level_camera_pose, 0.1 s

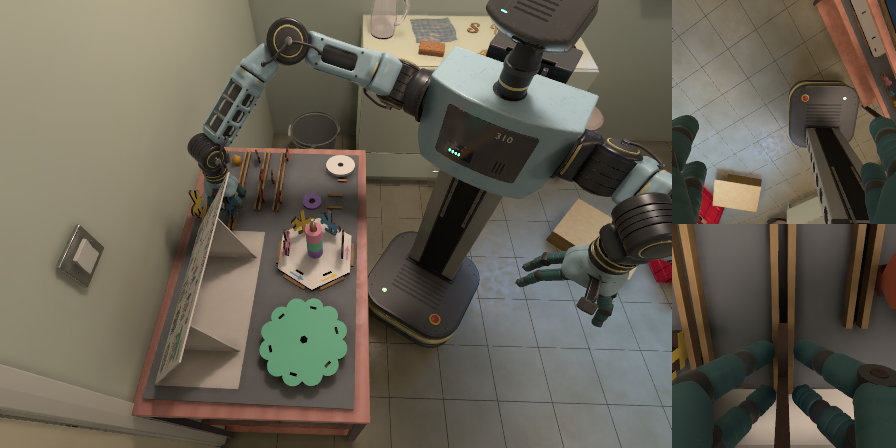R -303 870 616, 0 100 0, 100 0 -4, 12, tips 18 -14 131, 19 14 131, -19 14 131, -19 -14 132. L 401 629 256, 0 100 0, -83 0 55, 112, tips 19 66 131, 19 -66 131, -19 -66 131, -19 66 131. Base. Camera 936, 0 84 54, 100 0 0
R424717404500600500600500496012t500500500i500500500m500500500r500500500 L600657314500600500417500555112t500500500i500500500m500500500r500500500 B500500500

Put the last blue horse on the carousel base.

R424717404500600500600500496003t500505500i500495500m500494500r500506500
